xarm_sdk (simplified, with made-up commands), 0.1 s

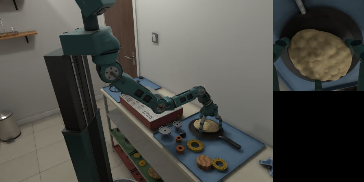R 574 263 38, 0 0 -100, -100 10 0, 129, tips 0 -75 153, 61 35 153, -63 37 153. Base. Camera 394 -732 789, -23 86 -46, 97 22 -7
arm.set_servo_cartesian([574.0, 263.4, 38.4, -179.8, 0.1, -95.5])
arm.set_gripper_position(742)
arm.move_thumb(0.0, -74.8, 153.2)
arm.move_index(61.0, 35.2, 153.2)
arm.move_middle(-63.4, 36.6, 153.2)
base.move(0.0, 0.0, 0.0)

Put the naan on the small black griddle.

arm.set_servo_cartesian([574.0, 263.5, 31.7, -179.8, 0.1, -95.5])
arm.set_gripper_position(656)
arm.move_thumb(0.0, -71.7, 154.1)
arm.move_index(56.2, 30.3, 154.3)
arm.move_middle(-59.5, 31.7, 154.2)
base.move(0.1, 0.0, 0.0)
